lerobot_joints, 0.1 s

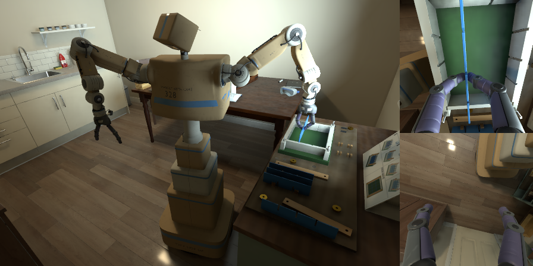R joints -38 136 19 129 -46 10 67, 296 -367 148, 0 0 -100, 0 100 0, 126, tips 0 -74 146, 0 74 147. L joints 30 136 -116 109 -12 18 -39, -96 630 118, -3 3 -100, 28 96 2, 0, tips 0 8 145, 0 -7 146. Torso joints 519. Base. Camera 1070 423 713, -82 -29 -49, -30 95 -6
{"right_j1.pos": -38.1, "right_j2.pos": 136.3, "right_j3.pos": 19.0, "right_j4.pos": 129.2, "right_j5.pos": -46.3, "right_j6.pos": 9.7, "right_j7.pos": 66.9, "right_grip.pos": 100, "right_thumb_x.pos": 0.0, "right_thumb_y.pos": -74.4, "right_thumb_z.pos": 146.1, "right_index_x.pos": 0.0, "right_index_y.pos": 73.6, "right_index_z.pos": 146.7, "left_j1.pos": 30.2, "left_j2.pos": 136.1, "left_j3.pos": -115.5, "left_j4.pos": 109.5, "left_j5.pos": -11.7, "left_j6.pos": 17.8, "left_j7.pos": -38.6, "left_grip.pos": 0, "left_thumb_x.pos": 0.0, "left_thumb_y.pos": 7.7, "left_thumb_z.pos": 144.8, "left_index_x.pos": 0.0, "left_index_y.pos": -7.2, "left_index_z.pos": 145.9, "t1.pos": 518.7, "forward.pos": 0.0, "left.pos": 0.0, "turn_left.pos": 0.0}

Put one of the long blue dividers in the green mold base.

{"right_j1.pos": -38.1, "right_j2.pos": 136.3, "right_j3.pos": 19.0, "right_j4.pos": 129.2, "right_j5.pos": -46.3, "right_j6.pos": 9.7, "right_j7.pos": 66.9, "right_grip.pos": 100, "right_thumb_x.pos": 0.0, "right_thumb_y.pos": -74.4, "right_thumb_z.pos": 146.1, "right_index_x.pos": 0.0, "right_index_y.pos": 73.6, "right_index_z.pos": 146.8, "left_j1.pos": 30.3, "left_j2.pos": 135.8, "left_j3.pos": -115.6, "left_j4.pos": 108.9, "left_j5.pos": -11.7, "left_j6.pos": 18.1, "left_j7.pos": -38.6, "left_grip.pos": 0, "left_thumb_x.pos": 0.0, "left_thumb_y.pos": -5.6, "left_thumb_z.pos": 138.3, "left_index_x.pos": 0.0, "left_index_y.pos": 13.6, "left_index_z.pos": 135.1, "t1.pos": 518.7, "forward.pos": 0.0, "left.pos": 0.0, "turn_left.pos": 0.0}
